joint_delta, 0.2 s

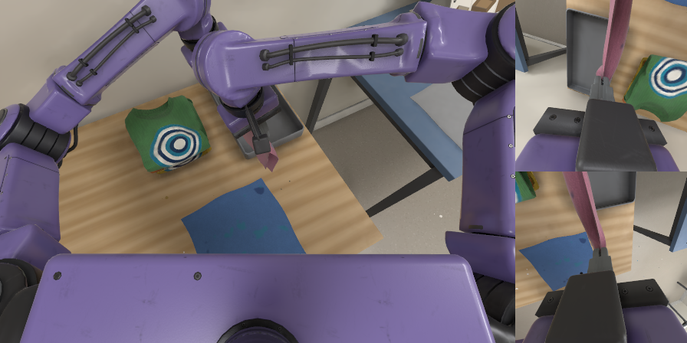R joints 105 15 84 109 -43 -120 104, 392 -7 222, 13 -23 -96, 46 -85 26, 2. L joints 71 32 119 98 -64 -118 -52, 530 71 222, 13 -23 -96, -47 84 -26, 2. Torso joints 744. Base. Head 0 66. Camera 109 1 657, 41 0 -91, 0 -100 0

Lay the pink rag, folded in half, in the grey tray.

R487497486412484463443501 L499419528355438538395501 E500499
